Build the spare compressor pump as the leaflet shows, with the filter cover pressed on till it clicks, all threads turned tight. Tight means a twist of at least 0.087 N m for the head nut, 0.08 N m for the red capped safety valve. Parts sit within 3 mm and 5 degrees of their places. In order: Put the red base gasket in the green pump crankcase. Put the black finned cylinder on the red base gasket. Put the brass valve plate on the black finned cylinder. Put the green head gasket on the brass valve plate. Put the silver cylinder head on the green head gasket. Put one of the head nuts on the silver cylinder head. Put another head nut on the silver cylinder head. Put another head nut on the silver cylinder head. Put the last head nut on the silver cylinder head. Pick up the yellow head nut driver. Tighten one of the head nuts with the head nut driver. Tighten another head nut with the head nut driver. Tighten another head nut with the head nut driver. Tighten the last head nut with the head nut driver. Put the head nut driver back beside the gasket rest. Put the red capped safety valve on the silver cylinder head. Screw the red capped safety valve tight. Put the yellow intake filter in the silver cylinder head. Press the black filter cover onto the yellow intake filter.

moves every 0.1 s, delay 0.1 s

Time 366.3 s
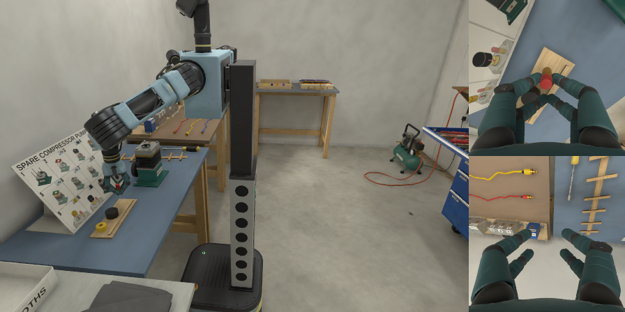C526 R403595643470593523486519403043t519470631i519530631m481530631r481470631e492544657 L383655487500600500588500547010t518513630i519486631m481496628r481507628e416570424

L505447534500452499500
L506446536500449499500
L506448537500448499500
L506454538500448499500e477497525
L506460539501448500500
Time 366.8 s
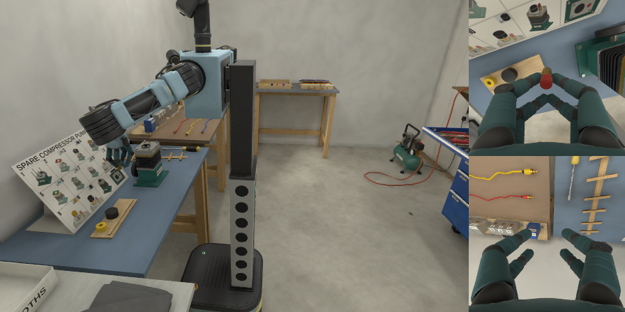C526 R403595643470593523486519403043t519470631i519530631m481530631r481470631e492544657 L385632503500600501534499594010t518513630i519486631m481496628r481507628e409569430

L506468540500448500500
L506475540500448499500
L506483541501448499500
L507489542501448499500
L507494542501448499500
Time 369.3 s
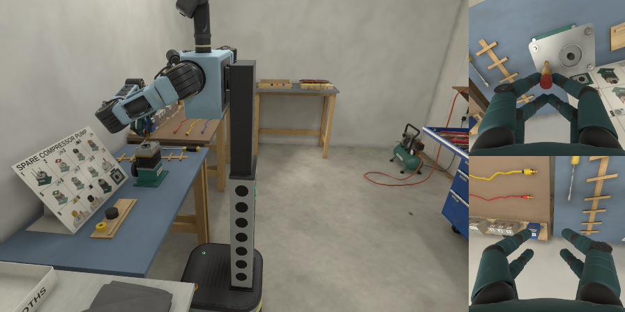C526 R403595643470593523486519403043t519470631i519530631m481530631r481470631e492544657 L391621556500600503460502408010t518513630i519486631m481496628r481507628e396578478

hold
hold
hold
L506501497501499500500
L510502495
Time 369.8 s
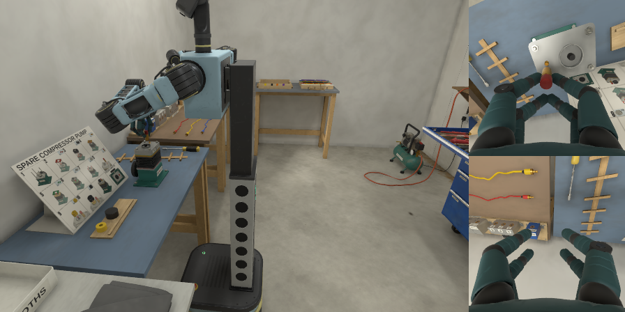C526 R403595643470593523486519403043t519470631i519530631m481530631r481470631e492544657 L391622556500600503460503409010t518513630i519486631m481496628r481507628e396578478

L510503495
L506503497
L503504499
L501504499
L501504499
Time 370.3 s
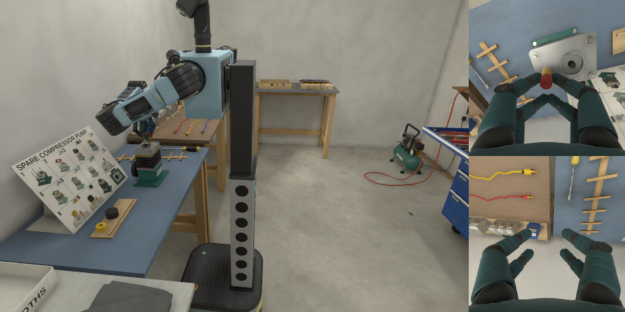C526 R403595643470593523486519403043t519470631i519530631m481530631r481470631e492544657 L394623555500600503460503408010t518513630i519486631m481496628r481507628e397579477

L501503498
L501502498
hold
hold
L503500501500516500500
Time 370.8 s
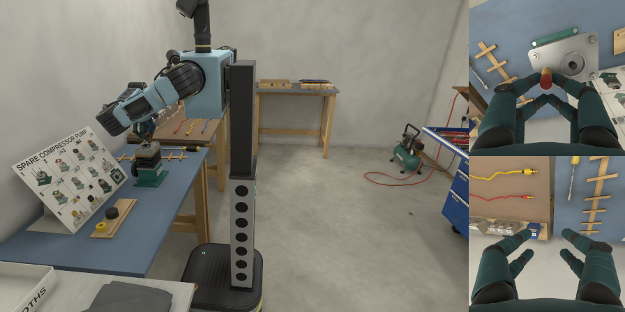C526 R403595643470593523486519403043t519470631i519530631m481530631r481470631e492544657 L394625555500600503460503408010t518513630i519486631m481496628r481507628e397580477

L504500503500533500500
L507500505500550500500
L509500505500560500500
L510500504500565500500
L511500502501567500500
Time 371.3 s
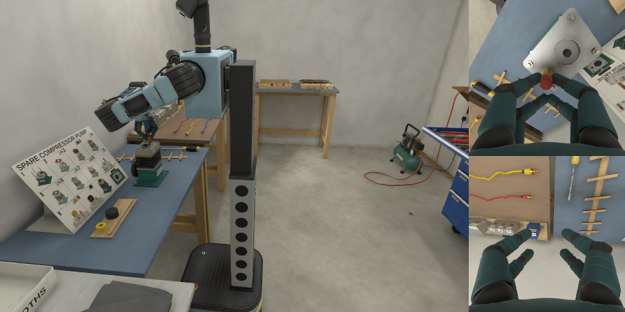C526 R403595643470593523486519403043t519470631i519530631m481530631r481470631e492544657 L396625557502600502414503448010t518513630i519486631m481496628r481507628e396577479

L512500500501568500500t500486494i500525487
L512500498501568500500
L512500495500568500500
L511500493500567500500
L509500492500567500500
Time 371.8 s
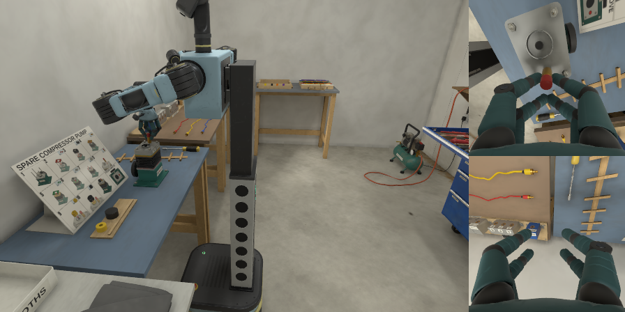C526 R403595643470593523486519403043t519470631i519530631m481530631r481470631e492544657 L401625557504600499413503548010t518513630i519486631m481496628r481507628e394571481

L508500490500567500500
L506500489500567500500
L503500488500567500500
L501500488501567500500
L499500488501567500500
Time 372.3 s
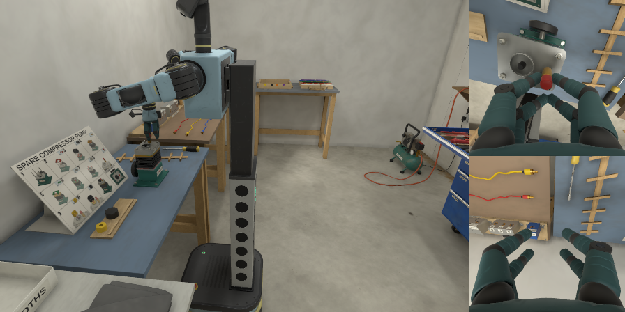C526 R403595643470593523486519403043t519470631i519530631m481530631r481470631e492544657 L403625553501600497498503600010t518513630i519486631m481496628r481507628e392566479

L497500489500567500500
L495500490500567500500
L493500491500566500500
L492500493500566500500
L491500495500567500500
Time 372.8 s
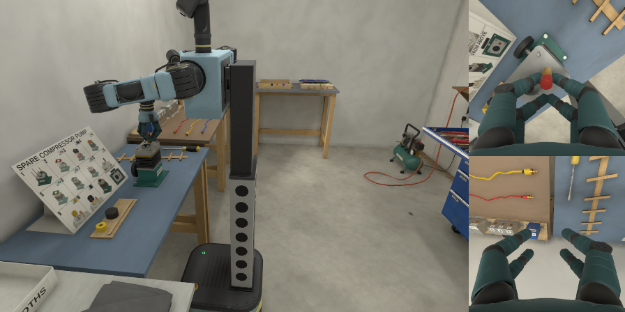C526 R403595643470593523486519403043t519470631i519530631m481530631r481470631e492544657 L401625549498600498585503552010t518513630i519486631m481496628r481507628e391561475

L490500497500567500500
L490500500500567500500
L491500502500567500500
L492500504500567500500
L493500506501567500500
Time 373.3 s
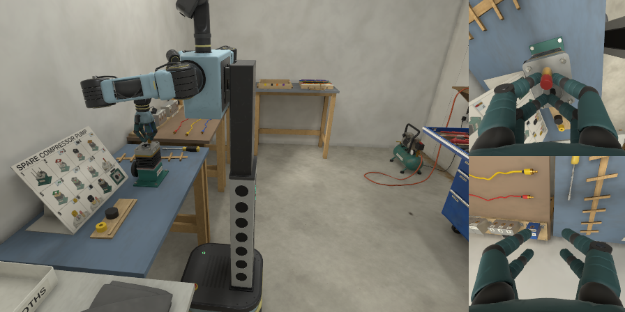C526 R403595643470593523486519403043t519470631i519530631m481530631r481470631e492544657 L396625549497600501588503453010t518513630i519486631m481496628r481507628e390557473

L495500507501567501500
L496500508501564501500
L499500505500544501500
L500500502500522500500
hold
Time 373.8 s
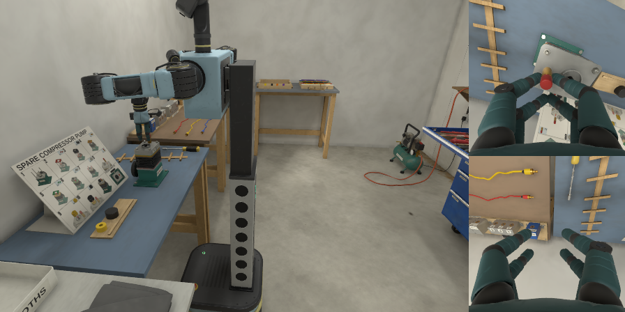C526 R403595643470593523486519403043t519470631i519530631m481530631r481470631e492544657 L394625552499600503519503402010t518513630i519486631m481496628r481507628e390554475

hold
hold
L502499499498499500500t500489496i499519491m500510494r500489495
L502498499497499499500t500496499i500507498m500504499r500496499
Lt500501500i500499500m500499500r500501500
L501498499499499499500t500503500i500497500m500497500r500503500
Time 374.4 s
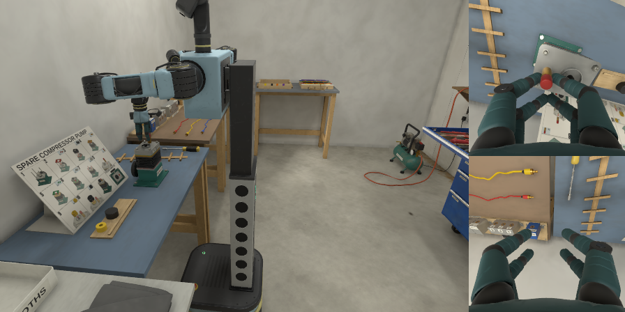C526 R403595643470593523486519403043t519470631i519530631m481530631r481470631e492544657 L394625552499600501517501402012t518514630i519486631m481496628r481508628e390554476

L501498498499493500500t500505500i500495500m500495500r500505500
L502498497500484500500t500507500i500494499m500488501r500508501
L503499495500472500500t500505500i500496500m500488502r500509502
L503500493500461500500m500490502r500508502
L505500491500448500500m500494502
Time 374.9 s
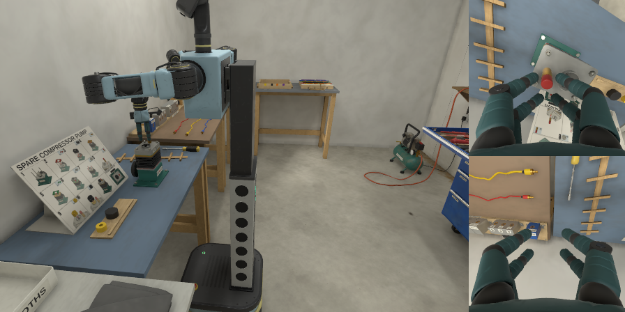C526 R403595643470593523486519403043t519470631i519530631m481530631r481470631e492544657 L394624551500600500534500406025t518521631i519479631m481486629r481516629e390554476

L508500491500438500500m500496501r500503501
L510499492500432500500
L511499494500429500500
L512499497500429500500r500501500
L512500499500429500500
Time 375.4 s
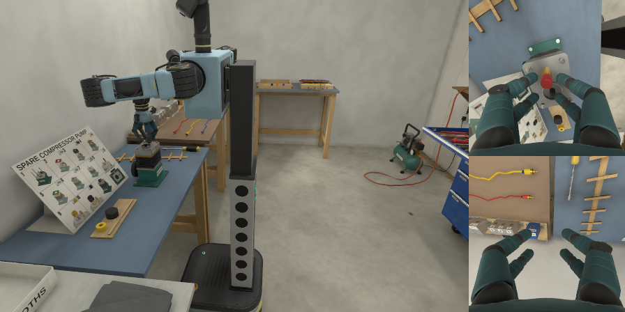C526 R403595643470593523486519403043t519470631i519530631m481530631r481470631e492544657 L397624548500600500596500472027t518522631i519479631m481479631r481521631e390556473

L512500502500429500500
L511500504500429500500
L510499506500429500500
L508500508500429500500
L505500509500429500500
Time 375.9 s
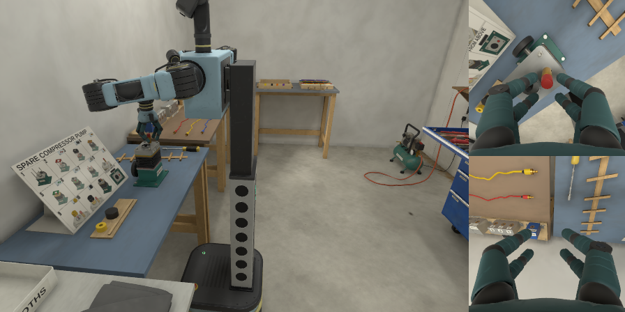C526 R403595643470593523486519403043t519470631i519530631m481530631r481470631e492544657 L402624549500600500576500565027t518522631i519479631m481479631r481521631e390560475

L503500510500429500500
L501500510500429500500
L499500509500428500500e504513509
L497499509500428500500e505515508
L495499507500429500500
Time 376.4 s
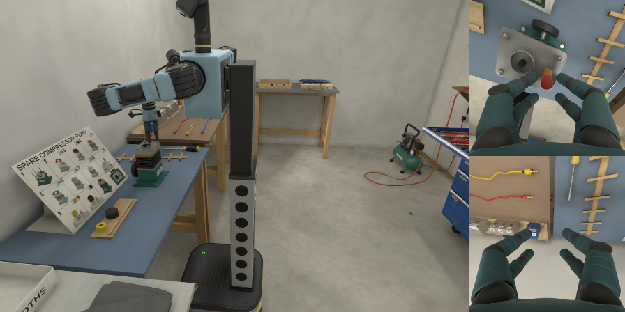C526 R403595643470593523486519403043t519470631i519530631m481530631r481470631e492544657 L403624555501600500465500594027t518522631i519479631m481479631r481521631e392565479

L492499506500429501500
L491500504500429501500
L490500502500429500500
L490500499500429500500
L490500496500429500500
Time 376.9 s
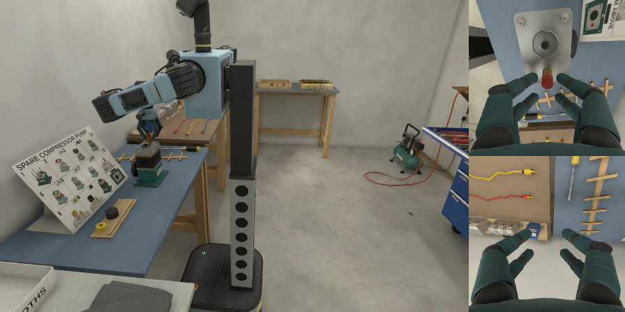C526 R403595643470593523486519403043t519470631i519530631m481530631r481470631e492544657 L399624558500600500400500510027t518522631i519479631m481479631r481521631e394570481

L490499494500429500500
L492499492500429500500
L494500491500433500500
L497500493500454500500
L499500496500477500500
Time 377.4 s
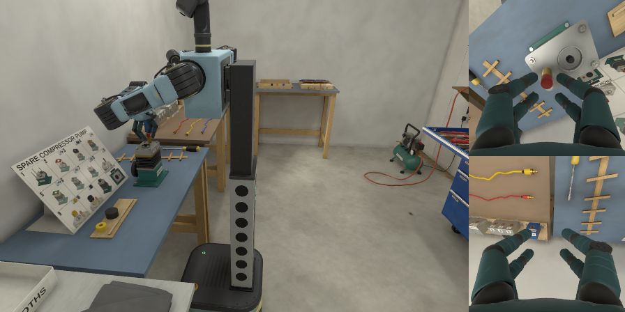C526 R403595643470593523486519403043t519470631i519530631m481530631r481470631e492544657 L395624555501600500446501416027t518522631i519479631m481479631r481521631e396576479

hold
hold
hold
Lt500495500i500505500m500504500r500495500
Lt500490500
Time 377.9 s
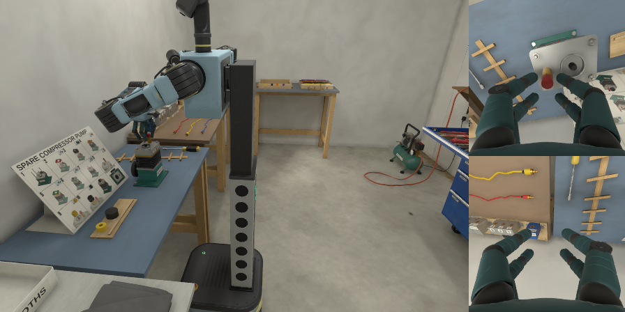C526 R403595643470593523486519403043t519470631i519530631m481530631r481470631e492544657 L394624555501600500464501407026t518522631i519479631m481479631r481521631e396577478

Lt500496500i500505500m500504500
Lt500496500i500505500m500504500r500495500
L501499500500506501500t500501500i500505500m500504500r500495500
L502499501500515501500i500501500m500504500
L503500502500526500500t500496499i500506498m500504499r500496499
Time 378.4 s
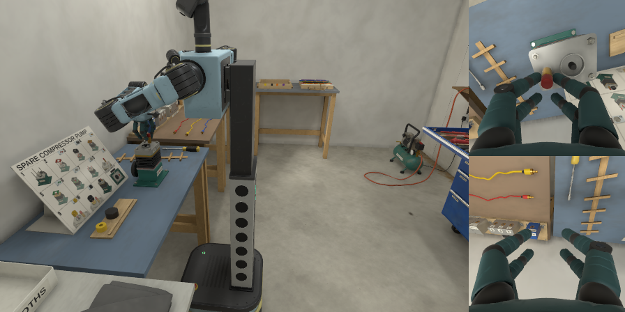C526 R403595643470593523486519403043t519470631i519530631m481530631r481470631e492544657 L394624555500600500460500408015t518516631i519485632m481485631r481514631e396577478

L504500503500537500500t500490496i500515493m500511495r500488494
L506500504500549500500t500485494i500523489m500519491r500481490
L509499504500558500500t500485494i500524488m500518491r500482491
L510499503500563500500i500525488
L511499502500566500500
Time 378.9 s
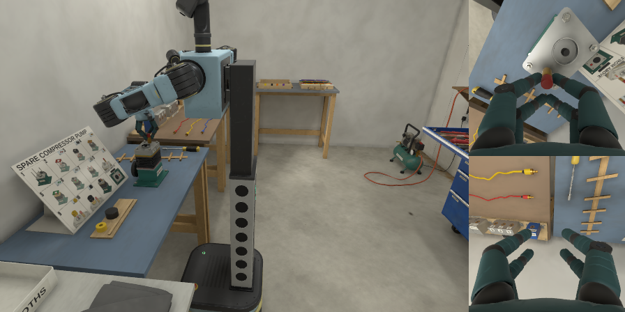C526 R403595643470593523486519403043t519470631i519530631m481530631r481470631e492544657 L396624557500600500411500455011t518514630i519487631m481494628r481505627e395573480

L512499499501566500500i500524488
L512499497501566500500t500485494
L511499495500566500500
L510499493500567500500
L509499491500567500500
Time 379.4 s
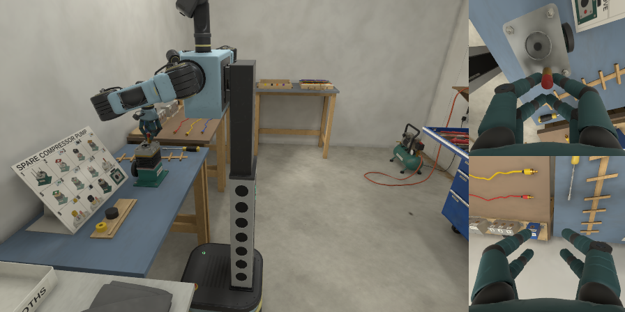C526 R403595643470593523486519403043t519470631i519530631m481530631r481470631e492544657 L401624557500600500410500544011t518514630i519487631m481494628r481505627e393568481

L507499490500566500500
L505499489500566500500
L503499488500566500500
L501499488500566500500
L499499489500566500500
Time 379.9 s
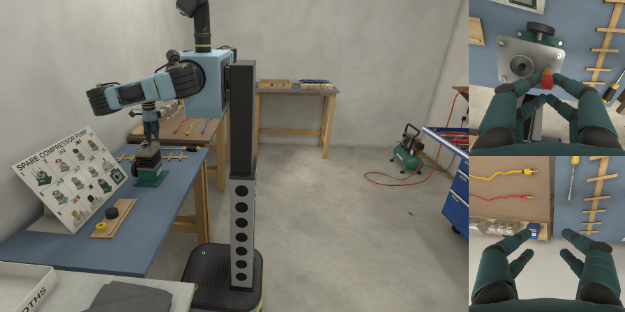C526 R403595643470593523486519403043t519470631i519530631m481530631r481470631e492544657 L403624553500600500502500600011t518514630i519487631m481494628r481505627e391564478

L496499489500567500500
L495499490501567500500
L493499492501566500500
L492499494500566500500
L491499496500566501500
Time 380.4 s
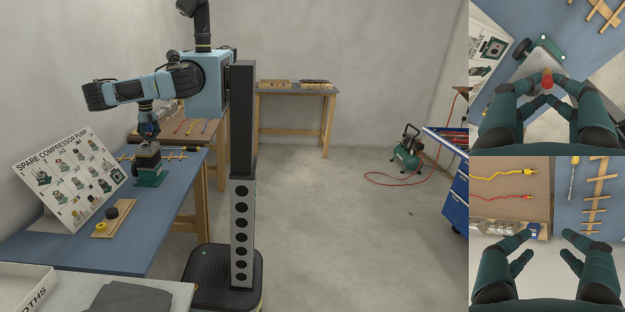C526 R403595643470593523486519403043t519470631i519530631m481530631r481470631e492544657 L401625549501600500587499549011t518514630i519487631m481494628r481505627e390559474

L491499498500567501500
L491499500501567500500
L491499502500567500500
L492499504500566500500
L493499506500566500500
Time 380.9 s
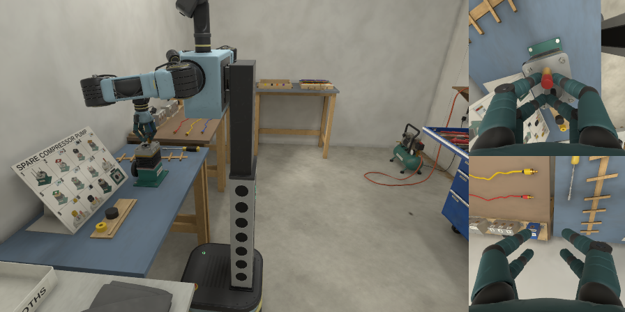C526 R403595643470593523486519403043t519470631i519530631m481530631r481470631e492544657 L396625549500600500587500450011t518514630i519487631m481494628r481505627e390556474

L495499507501566500500
L497499507501563500500
L499499505501544500500
L500499502500522501500
hold
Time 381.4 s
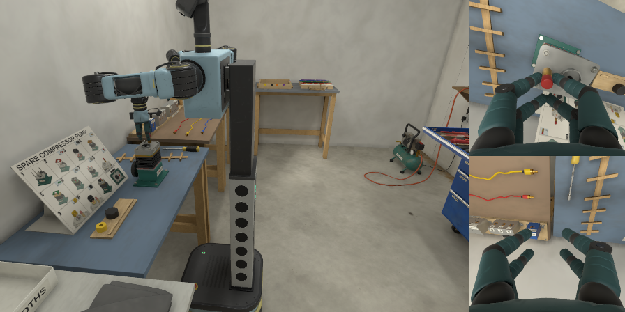C526 R403595643470593523486519403043t519470631i519530631m481530631r481470631e492544657 L394625552501600500517500401011t518514630i519487631m481494628r481505627e390554477

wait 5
L501498498
hold
hold
Lt500492497i500513495m500507497r500493497
Lt500501500i500501500m500501500r500501500
Lt500502500i500498500m500498500r500502500
L501499498500499499500t500504500i500496500m500496500r500504500
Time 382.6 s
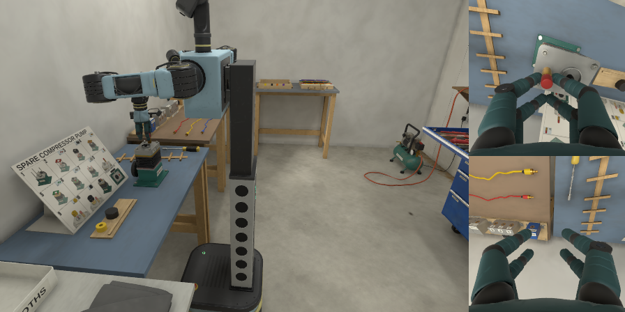C526 R403595643470593523486519403043t519470631i519530631m481530631r481470631e492544657 L394624552500600500515500401012t518514631i519485632m481493628r481506628e390554477

L501499497500493499500t500507500i500494499m500492501r500509501
L501500496500485500500t500505500i500494499m500490502r500511502
L502500495500474500500i500497499m500491502r500510502
L503500494500463500500i500499500m500493502r500507502
L505499492500451500500
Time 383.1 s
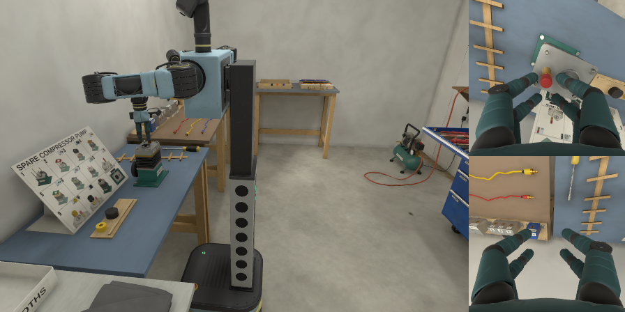C526 R403595643470593523486519403043t519470631i519530631m481530631r481470631e492544657 L394624551500600500531500405026t518521631i519479631m481483630r481517630e390554476

L507499491500442500500m500497501r500503501
L509500492500437500500
L510500494500434500500
L511500496500434500500
L512499498500434500500
